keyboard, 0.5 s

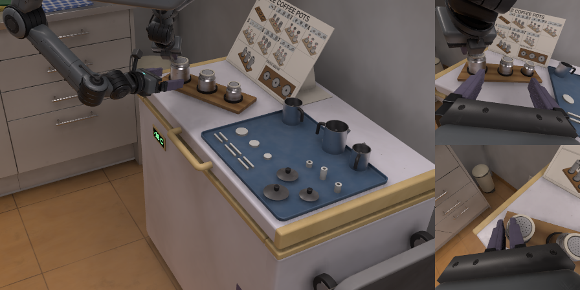R -135 839 1771, 11 71 70, 99 -3 -12, 14. L -132 832 1584, 70 23 68, 70 0 -71, 94. Base. Camera 951, 2 57 82, 100 -3 0

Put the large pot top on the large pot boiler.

R> a1 r30 s11
